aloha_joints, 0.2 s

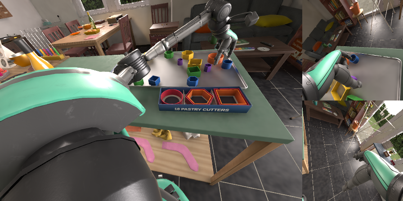R joints 133 56 -70 96 -90 107 -141, 461 -259 366, -1 0 -100, 100 0 -1, 96, tips 15 -12 123, 21 106 124, 4 106 125, -13 107 122, -28 104 102. L joints 79 52 -49 82 60 -78 22, 647 324 83, -2 -2 -100, -100 0 2, 58, tips 15 3 124, 15 -97 125, 7 -44 74, -10 -40 66, -21 -39 60. Torso joints 208. Base. Head 57 40. Camera 119 71 353, 30 64 -70, 83 -54 -14
[1.374, 0.899, -0.847, 1.435, 1.055, -1.363, 0.378, 0.61, 0.015, 0.003, 0.124, 0.015, -0.097, 0.125, 0.007, -0.044, 0.074, -0.010, -0.040, 0.066, -0.021, -0.039, 0.060, 2.320, 0.985, -1.219, 1.678, -1.574, 1.875, -2.457, 1.00, 0.015, -0.012, 0.123, 0.021, 0.106, 0.124, 0.004, 0.106, 0.125, -0.013, 0.107, 0.122, -0.028, 0.104, 0.102, 0.208, 0.000, 0.000, 0.000, 0.995, 0.696]

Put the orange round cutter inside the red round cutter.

[1.435, 0.828, -0.893, 1.270, 0.960, -1.349, 0.449, 0.60, 0.015, 0.003, 0.124, 0.015, -0.097, 0.125, 0.007, -0.044, 0.074, -0.010, -0.040, 0.065, -0.021, -0.039, 0.059, 2.314, 0.989, -1.221, 1.684, -1.574, 1.871, -2.455, 1.00, 0.015, -0.012, 0.123, 0.021, 0.106, 0.124, 0.004, 0.106, 0.125, -0.013, 0.107, 0.122, -0.028, 0.104, 0.102, 0.210, 0.000, 0.000, 0.000, 0.993, 0.695]
